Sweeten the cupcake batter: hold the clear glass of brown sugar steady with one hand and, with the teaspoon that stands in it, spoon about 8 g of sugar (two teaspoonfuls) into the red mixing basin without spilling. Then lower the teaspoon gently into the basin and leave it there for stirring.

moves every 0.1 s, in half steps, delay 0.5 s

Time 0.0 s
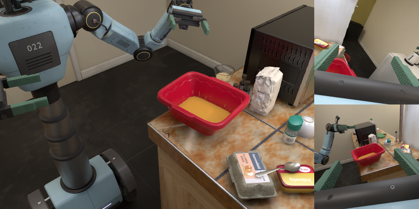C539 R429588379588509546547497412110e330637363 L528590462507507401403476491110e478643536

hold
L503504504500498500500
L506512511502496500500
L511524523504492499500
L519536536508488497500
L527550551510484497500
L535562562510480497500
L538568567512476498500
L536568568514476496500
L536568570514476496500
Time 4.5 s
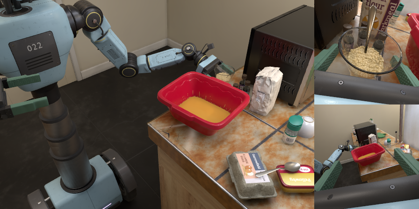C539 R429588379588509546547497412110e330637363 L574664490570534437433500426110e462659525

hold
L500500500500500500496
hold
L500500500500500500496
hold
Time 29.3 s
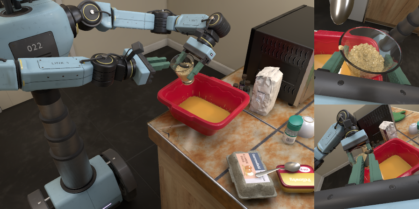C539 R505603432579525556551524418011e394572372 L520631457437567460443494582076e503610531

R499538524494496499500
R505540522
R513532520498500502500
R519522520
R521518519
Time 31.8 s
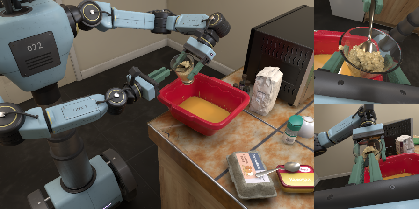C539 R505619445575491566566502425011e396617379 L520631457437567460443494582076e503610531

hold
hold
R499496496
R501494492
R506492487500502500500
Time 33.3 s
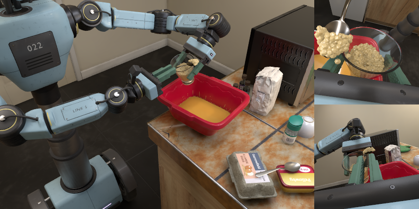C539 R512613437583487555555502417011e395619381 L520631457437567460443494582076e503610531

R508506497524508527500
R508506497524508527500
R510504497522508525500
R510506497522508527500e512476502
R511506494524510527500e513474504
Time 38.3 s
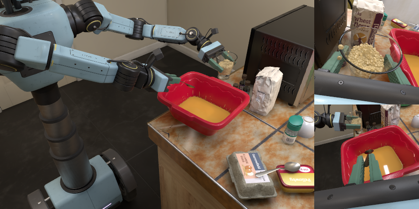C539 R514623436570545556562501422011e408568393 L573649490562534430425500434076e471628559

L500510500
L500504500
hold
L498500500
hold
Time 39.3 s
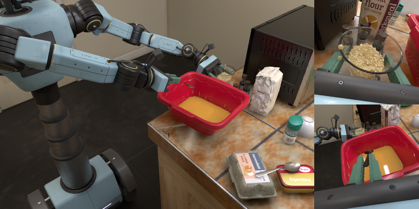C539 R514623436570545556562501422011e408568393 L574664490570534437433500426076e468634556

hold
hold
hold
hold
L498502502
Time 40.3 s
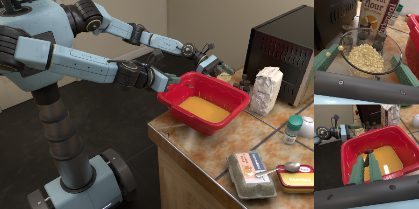C539 R514623436570545556562501422011e408568393 L574663490570534437433500426110e468634556

L457462538e452478535
L457448536e452476535
L458438530502504500496e453486525
L462442515506510499500e463504509
L467452498510514499496e480506503
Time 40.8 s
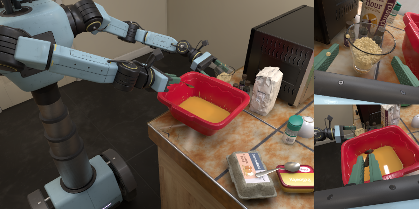C539 R514623436570545556562501422011e408568393 L567661497570534437433500426110e461633561

R500502500 L470462476514522500496e504502497
L474470459516528500500e522496495
L477474451518532500496e534486499
L477478451518532500500e540480498
L475478451518532500496e541490490
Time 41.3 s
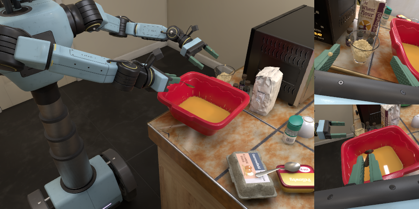C539 R514623436570545556562501422011e408568393 L555647504567536435430502429105e449628568

L475476451518532500500e543488488
L475476453520532499496
L475476453520532499500
L475478453518532500496
L475478453518532500500
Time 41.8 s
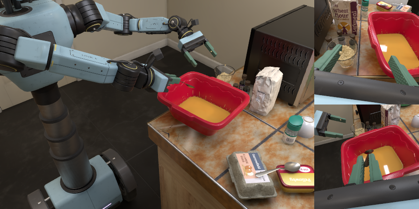C539 R514623436570545556562501422011e408568393 L549640493549547426414512451094e455626568

L475478453520532499496
L476476455520532499500
L476476457518532500496
L476478455518532500500
L476478457518532500496
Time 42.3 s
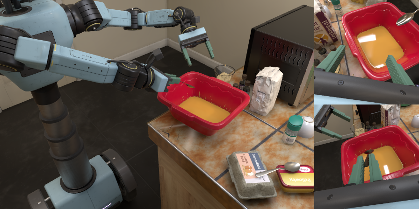C539 R514623436570545556562501422011e408568393 L543634482529559425404519478086e468619566

L476478457520532499500
L478478457520532499496
L478476457518532500500
L476476459518532500496
L476476459518532500500
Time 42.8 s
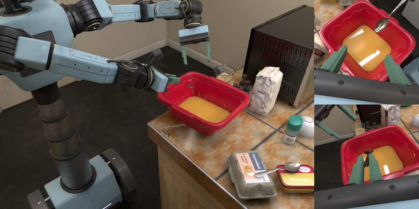C539 R514623436570545556562501422011e408568393 L536627468505574433403520515074e483607560

L476478459518532500496
L478478459520532499500
L478476459520532499496
L478478459518532500500
L479484463516528500496
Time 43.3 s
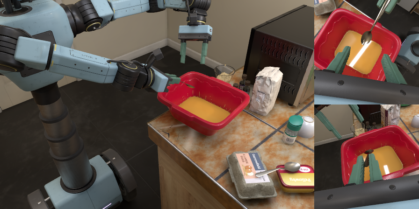C539 R514623436570545556562501422011e408568393 L530620457488585448413515546066e496591548

L481496468514524500500
L485512476510516499496
L485522482504508499500
L491522491502504500496
L494518497
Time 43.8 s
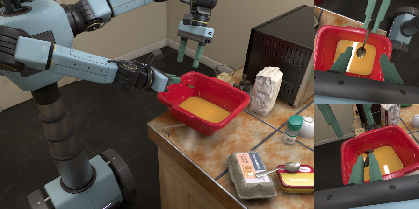C539 R514623436570545556562501422011e408568393 L524614446476592470431505572054e505573531

L498510498500500500496
hold
hold
L500506498500500500497
L499516496500500500496
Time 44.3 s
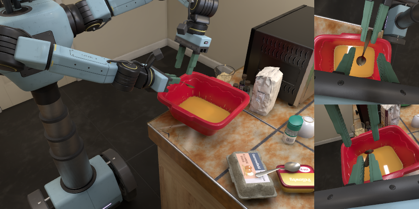C539 R514623436570545556562501422011e408568393 L520618440473594480439500579046e507568521

L497528496500500500497e500498498
L497536494500500500495e499496496
L497536494e501500494
L495534495e501498494
L493528495
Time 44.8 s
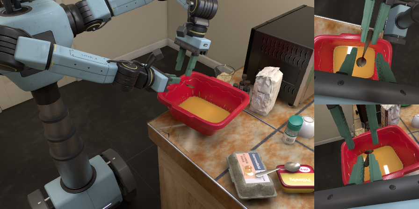C539 R514623436570545556562501422011e408568393 L520619440473594479439500579039e507568521

L493522495498500500497
L494518497
L498512498500500500500
L500506498
hold
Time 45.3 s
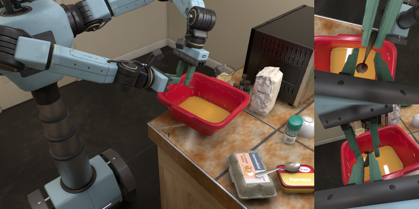C539 R514623436570545556562501422011e408568393 L519628439473594480439500579033e507568519

hold
L500500500500500500496
hold
L500500500500500500496
hold
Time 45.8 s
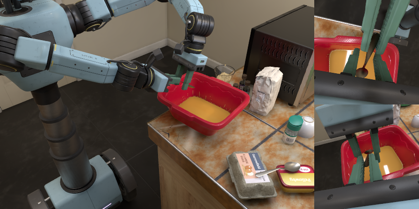C539 R514623436570545556562501422011e408568393 L518632438473594479439500579030e508568519

L500500500500500500496
hold
L500500500500500500496
hold
L500500500500500500496
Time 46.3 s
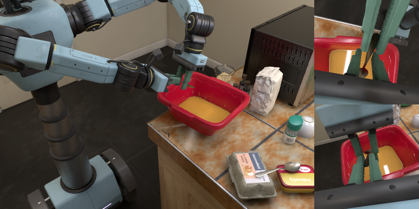C539 R514623436570545556562501422011e408568393 L518632438473594479439500579022e508568518

hold
L500500500500500500497
hold
hold
L500500500
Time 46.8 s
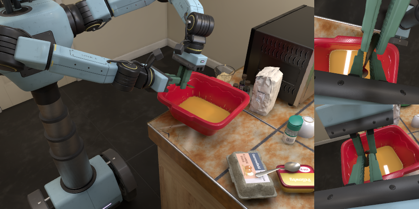C539 R514623436570545556562501422011e408568393 L518632438473594479439500579014e508568518

L500500500500500500497
hold
hold
R500500500500500500519
hold
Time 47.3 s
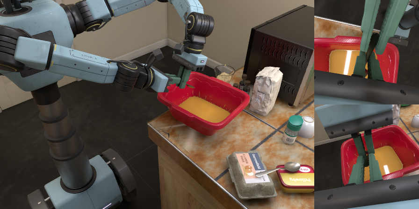C539 R514623436570545556562501422011e408568393 L518632438473594479439500579007e508569519

hold
hold
R497498496
R491494493
R482486486e482490474
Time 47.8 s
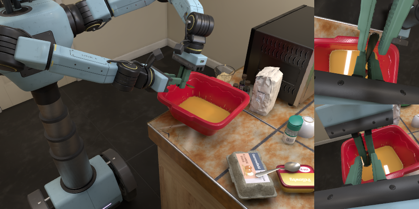C539 R514623436570545556562501422027e408568393 L518632438473594479439500579006e508569519

R471480478
R464472471500498500506 L500498500498498502500
R459460467 L504498501497498505500e499498506
R457450466500500500510 L509496505491496509500e498502512
R455442464 L513494508486492516500e497512523
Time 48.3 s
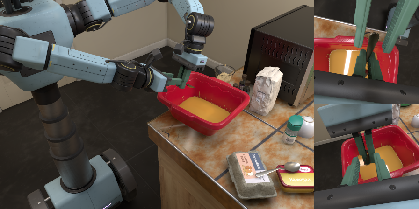C539 R513623435570545556562501422030e407567392 L518632438473594479439500579006e508569519

R459446469500500500504 L516494512481490521500e496520531
R471458480 L518494514479490523500e498522527
R482476488 L520494513477490525500e497524525
L522496513477490525500e497520521
L520506511481490523500e498512512
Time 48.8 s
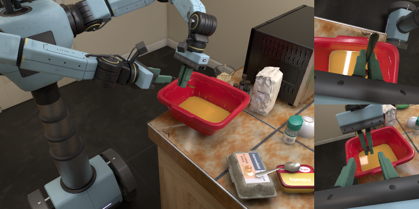C539 R502612426570545556562501422046e398559382 L519631439469591474437501578006e507569520

L513520508484492518500e500506502
L505536503489496512500e503504494
L498550498495498505500e506498483
L495558495e507498477
R500500498 L493560493e508500473
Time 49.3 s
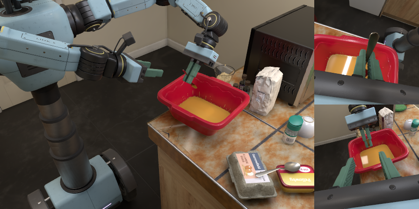C539 R496604422570545556562501422050e390550379 L524630442453575453430501571006e507575527

L491558491e508496469
L491554491e508496467
L493548493e508502469
L493544493e506506473
L493538493e505506477
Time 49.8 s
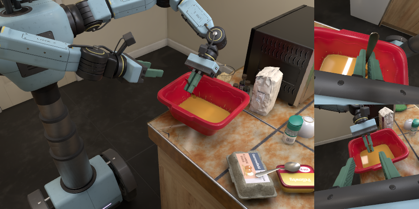C539 R496604422570545556562501422050e390551379 L525642442450568447428500569006e508575524

L495530497e504510485
L497520496500498502500e502506488
L498516498e502500486
L498512498500500500500e502500488
L498508498e501496490
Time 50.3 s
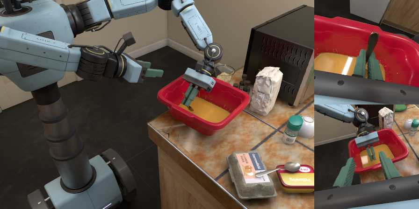C539 R496604422570545556562501422050e390550379 L523656440450568447428501569006e510575516

hold
hold
hold
hold
hold
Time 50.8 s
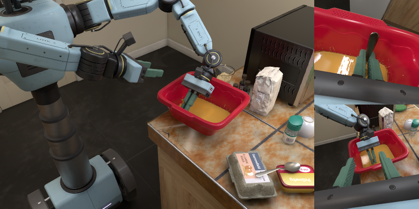C539 R496604422570545556562501422050e390550379 L522661439449568447428500569006e511577512

hold
hold
hold
L497504496
L497506496
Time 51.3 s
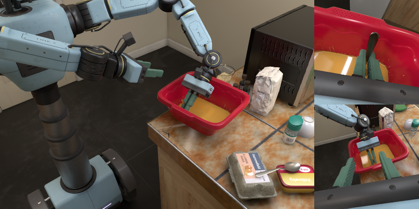C539 R496604422570545556562501422050e390550379 L522661439450568447428500569006e511576511

L497504496
L500500498500500500518
hold
hold
hold
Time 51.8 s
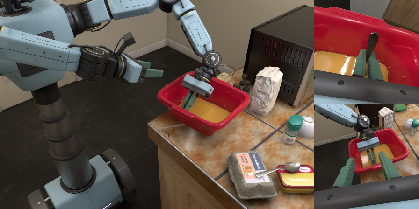C539 R496604422570545556562501422050e390550379 L521662439450568447428500569006e511576511

hold
L503494506
L510486511
L516476516
L521468521500500500506
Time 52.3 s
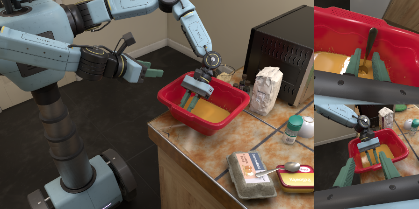C539 R496604422570545556562501422050e390550379 L521662439449568447428500569024e511577510

L526452525
L526436527500500500510
L524426525
L523420523500502500509
L523418523
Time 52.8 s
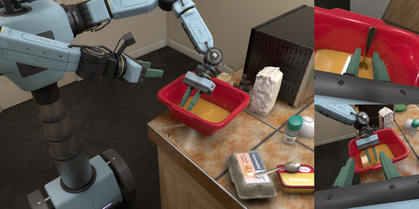C539 R496604422570545556562501422050e390550379 L524658441450568447428500569024e510575512

L523422523500500500503e488470516
L517440518
L512460511
L507480505
L502494502
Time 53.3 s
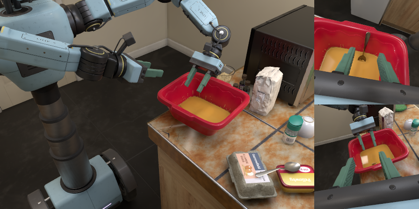C539 R496604422570545556562501422050e390551379 L531639448450568447428501569047e508569520

hold
hold
hold
hold
hold
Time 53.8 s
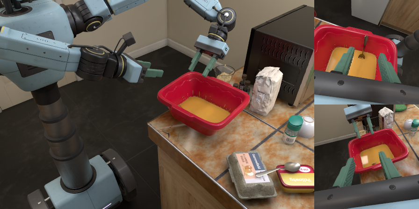C539 R496604422570545556562501422050e390551379 L534627452450568447427500569050e505564523

hold
hold
hold
hold
hold
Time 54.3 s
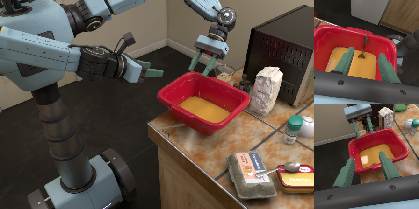C539 R496604422570545556562501422050e390550379 L534627452450568447428500569050e505564523

hold
hold
hold
hold
hold
